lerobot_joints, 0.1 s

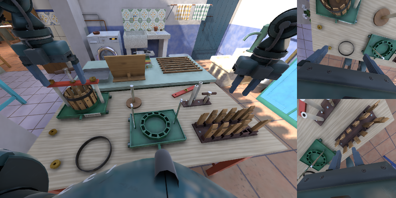R joints 132 53 -124 98 -67 89 -127, 455 -301 271, 0 -1 -100, -27 -96 1, 34. L joints 146 67 -124 110 -64 103 -125, 369 337 320, -2 1 -100, 26 -96 -1, 110. Torso joints 336. Base. Head 7 43. Camera 111 10 510, 73 9 -68, 12 -99 0
{"right_j1.pos": 132.1, "right_j2.pos": 52.9, "right_j3.pos": -123.8, "right_j4.pos": 97.8, "right_j5.pos": -66.5, "right_j6.pos": 89.1, "right_j7.pos": -127.0, "right_grip.pos": 31, "left_j1.pos": 146.4, "left_j2.pos": 66.8, "left_j3.pos": -123.6, "left_j4.pos": 110.1, "left_j5.pos": -64.4, "left_j6.pos": 102.6, "left_j7.pos": -125.2, "left_grip.pos": 100, "t1.pos": 336.4, "forward.pos": 0.0, "left.pos": 0.0, "turn_left.pos": 0.0, "pan.pos": 7.1, "tilt.pos": 42.9}

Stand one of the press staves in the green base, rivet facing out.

{"right_j1.pos": 131.1, "right_j2.pos": 51.8, "right_j3.pos": -124.4, "right_j4.pos": 99.1, "right_j5.pos": -66.6, "right_j6.pos": 86.9, "right_j7.pos": -115.0, "right_grip.pos": 27, "left_j1.pos": 146.4, "left_j2.pos": 66.8, "left_j3.pos": -123.6, "left_j4.pos": 110.1, "left_j5.pos": -64.3, "left_j6.pos": 102.6, "left_j7.pos": -125.1, "left_grip.pos": 100, "t1.pos": 336.4, "forward.pos": -0.1, "left.pos": -0.1, "turn_left.pos": 0.0, "pan.pos": 7.1, "tilt.pos": 42.9}
